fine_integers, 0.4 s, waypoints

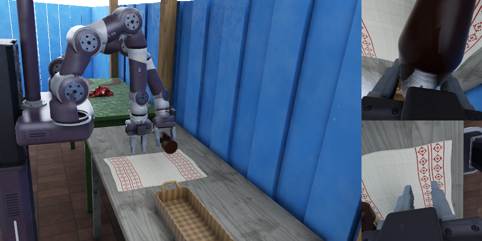R 319 -139 148, 0 0 -100, -100 -1 0, 33. L 483 -34 113, -1 -47 -88, 100 0 -1, 68. Base. Camera 10 -1184 653, 40 86 -32, 91 -40 7
31856,-13947,14831,-22275,22150,-43,3300,48347,-3439,11313,19506,19528,-5022,6827,0,0,0

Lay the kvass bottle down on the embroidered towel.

31206,-14627,14960,-22198,22071,-43,3300,47670,-4067,11840,19561,19533,-4864,5801,-6433,-5137,17
